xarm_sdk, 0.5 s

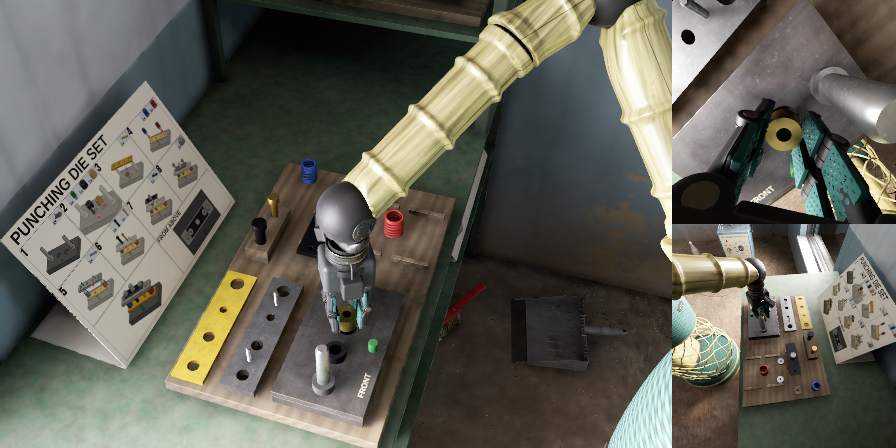R 629 -99 92, 0 0 -100, -83 -55 0, 31. Camera 354 596 1080, 27 -64 -72, -93 -37 -1
arm.set_servo_cartesian([628.7, -99.0, 91.6, -179.9, -0.3, -56.4])
arm.set_gripper_position(232)

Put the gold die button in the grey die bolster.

arm.set_servo_cartesian([631.2, -99.1, 83.6, -189.7, -0.1, -56.4])
arm.set_gripper_position(141)
